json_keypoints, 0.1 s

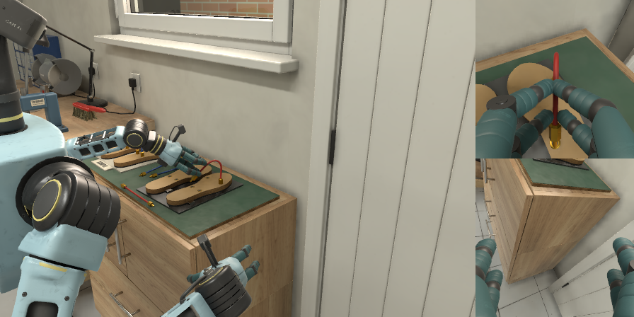R 339 -234 70, 56 68 -48, 83 -41 38, 112, tips 19 -66 131, 19 66 131, -19 66 131, -19 -66 131. L 591 183 104, 73 -37 -57, -45 -89 0, 0, tips 19 3 132, 19 -7 133, -19 -9 133, -19 10 133. Base. Camera -99 -772 599, 62 69 -37, 74 -67 -1
{"right": {"points": [271.9, -315.0, 127.7, 284.4, -206.3, 45.4, 393.4, -260.9, 95.3], "thumb": [18.6, -65.9, 131.2], "index": [18.6, 65.7, 131.2], "middle": [-18.6, 65.7, 131.2], "ring": [-18.6, -65.7, 131.2]}, "left": {"points": [503.4, 226.6, 172.8, 586.9, 173.6, 104.2, 595.9, 191.5, 104.2], "thumb": [18.6, 3.1, 131.9], "index": [18.6, -7.1, 132.6], "middle": [-18.6, -8.7, 133.0], "ring": [-18.6, 10.2, 133.0]}, "base": [0.0, 0.0, 0.000]}

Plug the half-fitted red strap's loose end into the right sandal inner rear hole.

{"right": {"points": [272.3, -315.0, 127.5, 284.8, -206.3, 45.3, 393.8, -260.9, 95.1]}, "left": {"points": [501.4, 227.3, 169.1, 586.9, 173.4, 103.7, 595.9, 191.3, 103.7], "thumb": [18.6, -13.8, 122.5], "index": [18.6, 19.3, 117.2], "middle": [-18.6, 19.3, 117.1], "ring": [-18.6, -18.3, 117.3]}}
